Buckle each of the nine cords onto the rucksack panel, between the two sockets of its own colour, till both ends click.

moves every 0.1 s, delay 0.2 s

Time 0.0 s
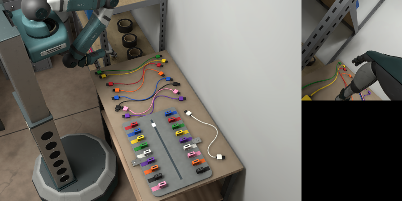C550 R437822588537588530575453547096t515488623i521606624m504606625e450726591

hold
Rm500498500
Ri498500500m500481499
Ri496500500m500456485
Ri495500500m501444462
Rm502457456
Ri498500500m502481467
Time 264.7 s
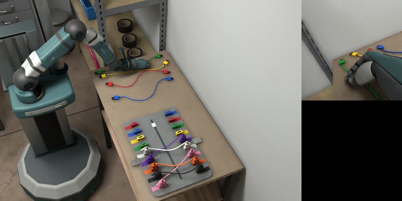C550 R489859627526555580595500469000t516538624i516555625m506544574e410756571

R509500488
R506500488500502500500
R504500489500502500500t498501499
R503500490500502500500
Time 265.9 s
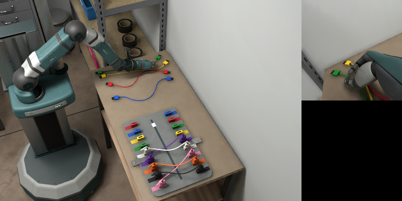C550 R498853620531555578593500463012t514528625i515565625m507544574e411754566

R510498504
hold
hold
R500499499
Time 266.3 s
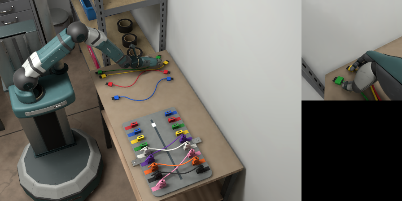C550 R504852623531555578593500463024t515520624i515574625m507544574e412757567

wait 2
R502505507
R505510514501499500500
R507514519501498499500
R508514521500498499500
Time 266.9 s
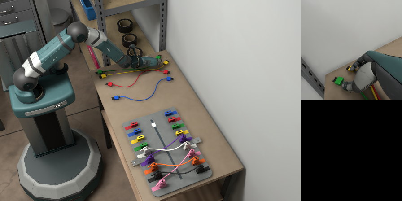C550 R505852624530554578593500464025t515519624i515574625m507544574e412757567

R507512518500498500500
R505508512
R502504506
hold
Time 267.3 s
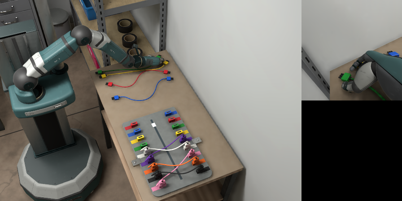C550 R508858633528554579594500466025t515519624i515574625m507544574e415766572

hold
R500501500500500500500t499505500i500495500
hold
Rt499505500i500495500
Rt499505500i500495500
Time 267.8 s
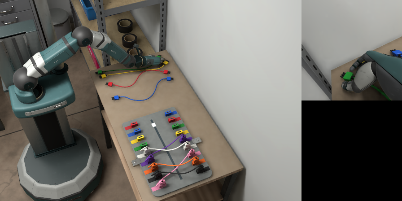C550 R509859634528554580594500467024t516520624i515574625m507544574e415767572

Rt499505500i500495500
Rt499505500i500494500
Rt499505500i500494500
Rt499503500i500496500
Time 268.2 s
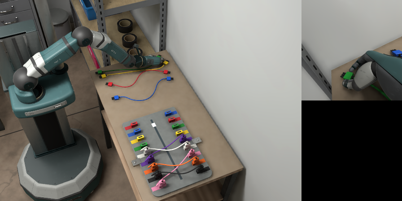C550 R509859634528554580594500467015t516526625i516568626m507544574e415767572

Rt500512496i501487496m500500499
Rt501524491i503476490m500500497
Rt503533486i506468485
Rm500500497
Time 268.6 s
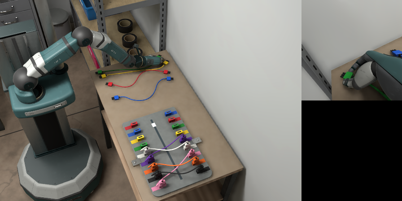C550 R509859634528554580594500467012t516528625i516565626m507544574e415767572

Rt503533486i506468485m500500497
Rm500500497
Rm500500497
R499498499
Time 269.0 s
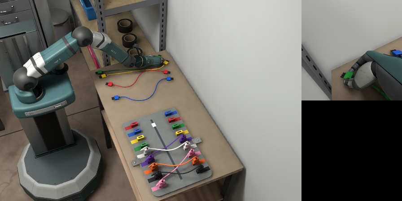C550 R509859634528554580594500467009t516530624i515564625m507544571e415767572

R499490496m500500497
R499478492499501500500t503529488i505471487m500500497
R498465488t502522493i503478492m500500497
R496456485499501500500t501514496i502485495m500500497
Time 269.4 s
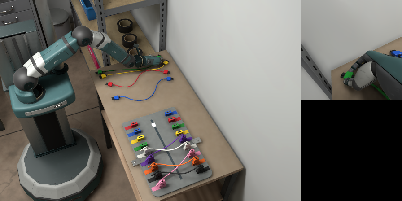C550 R508858634528554580594500467009t515530624i516564625m507544567e415766572

R493450483498501500500t502516495i503483495
R490448483498501501500t502517495m500501498
R486448484498501501500t502521493i503480493
R483448485t502523492i504476491
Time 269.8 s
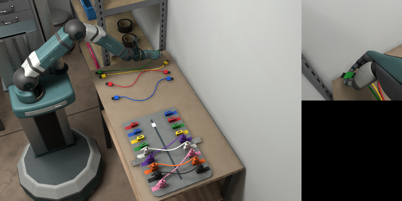C550 R507840627530555578594499465010t515529624i515564625m507544564e408751566

R481449486498500501500t503526490i505473489
R479450487t503529488i506470487
R477450488498499501500t503532486i506468485
R476450488497499501500t503532487
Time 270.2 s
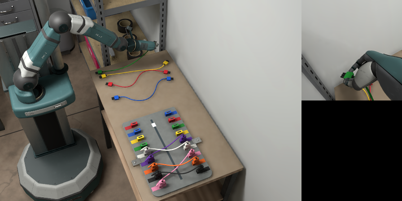C550 R500817620530557576593500464010t516530624i515564625m507545563e395735558

R476450487
R476450487498499501500
R477450488498499501500
R477450488498499501500
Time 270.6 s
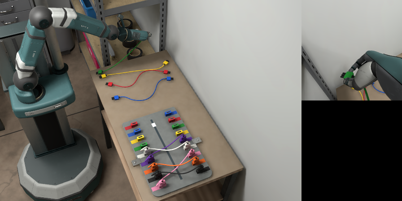C550 R490796614529560575594499465010t516530624i516564625m507545563e379723550

R479450486498500501500
R482451483498501501500
R489453477498503501500
R498457470498505501500t504529488i505470487
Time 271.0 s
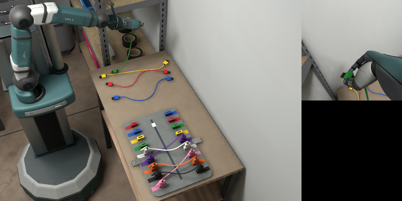C550 R480775608528562573594499465010t515530624i516564625m507545563e362717542

R511468462499507501500t503522493i503477492
R522479457500509500500t502514496i502485495m500501499
R527486454500510500500t502516495i503483494
R528489452500511500500t502520494i504479493
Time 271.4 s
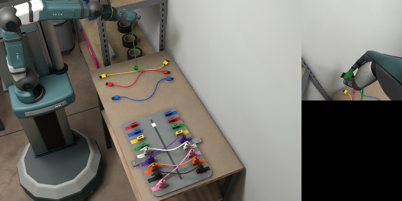C550 R479757595532564570591500459010t516530624i515564625m507545563e353716537

R529490451500511500500t502523492i504476491m500499501
R529491451500510500500t502527490i504474489
R528493453499509499500t503530488i505471487
R526493455500509499500t503532486i506468485
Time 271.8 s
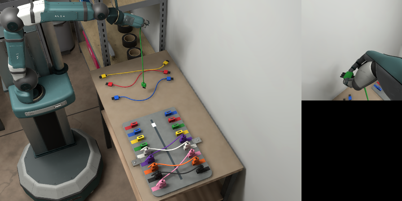C550 R491751576542564564584501445011t516529624i516564625m507546562e357716537

R523493459500508500500
R521494463500507500500
R517495469500506499500
R514496474500505499500t502525491i504474490
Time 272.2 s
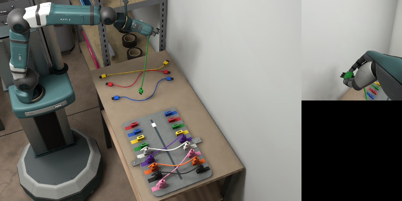C550 R502748557550564558576500435010t516530624i516564625m507545563e365717536

R511497479500504500500t501518494i502481493m500501499
R508498485t502514496i499484495
R504499491t505514496
Rt506515496
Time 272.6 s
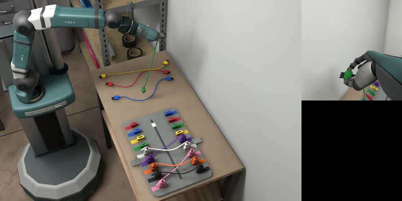C550 R509746546554564555571500430009t513530624i523564626m507545563e370719535

R500499499500500499500
hold
R500500499500500500500t500515495i502485495m500499501
hold
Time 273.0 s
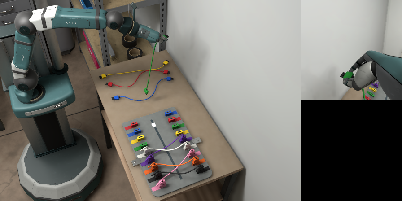C550 R510746544555564554570500429011t518529624i515564625m507546562e371719534

B503500500
B514500500
B529500500
B541500500
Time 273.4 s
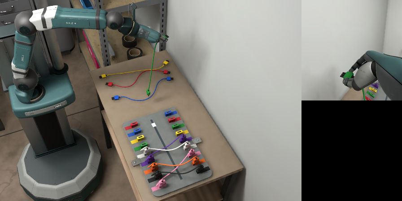C550 R510746544555564554570500429011t517529624i515564625m507545563e371719534

B543500500
B535500500
B519500500
hold
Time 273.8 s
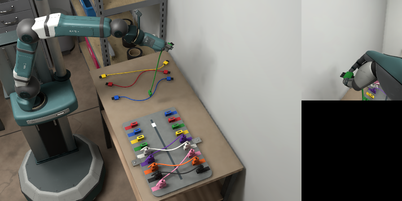C550 R516746529555564554570500429011t517529624i515564625m507545563e377719520

R498499503
hold
hold
Rt499515496
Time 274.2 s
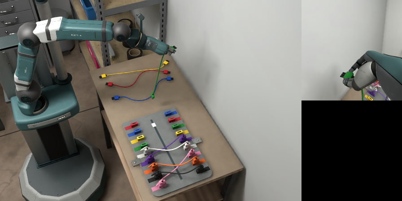C550 R518746525555564554570500429011t517529624i515564625m507545563e379719515

hold
hold
hold
hold
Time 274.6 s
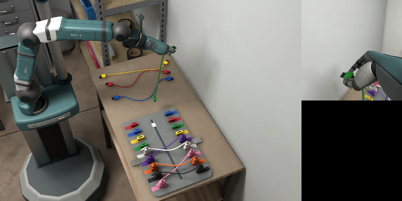C550 R518746525555564554570500429011t516529624i515564625m507545563e379719516

R499515500
R499531500
R500537501
R500536501
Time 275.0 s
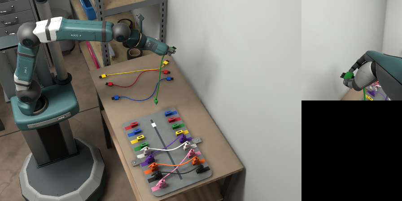C550 R518748525555564554570500429011t515529624i515564625m507545563e379719516

R499532501
R497526500
R490518496499500501500
R479510491499501501500
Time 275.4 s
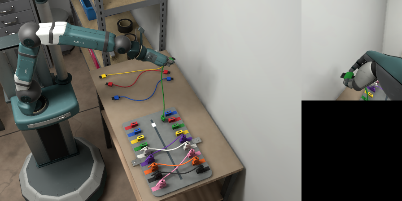C550 R518764525555564554570500429011t515529624i515564625m507545563e380719516

R467507486499502501500
R458509482499503502500
R453512480498503503500t502519495i503481494
R451514480497503503500t503522493i504478492
